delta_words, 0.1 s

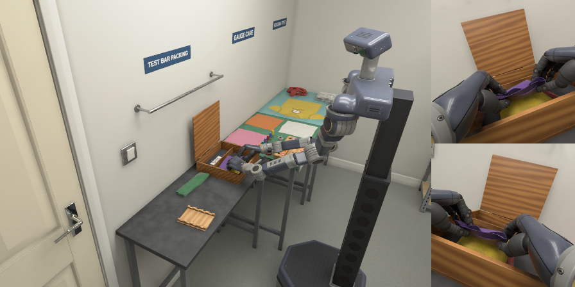R 165 969 1587, -67 73 -17, -72 -57 39, 1, tips 15 39 124, 21 55 126, 4 55 125, -13 55 122, -27 55 109. L 119 968 1502, -22 73 65, 72 57 -39, 3, tips 15 -35 125, 21 -52 126, 4 -55 125, -13 -55 122, -28 -56 110. Base. Camera 1831, 1 48 88, 100 -1 0

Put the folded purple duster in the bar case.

R left 2 up 2 away 1 tipnear 1 tipright 2 open 14t500491500i500510499m500508500r500508500l500509500 L left 2 up 1 away 2 tipnear 1 tipright 2 open 10t500503498i500487499m500492499r500494499l501494500 B500500500
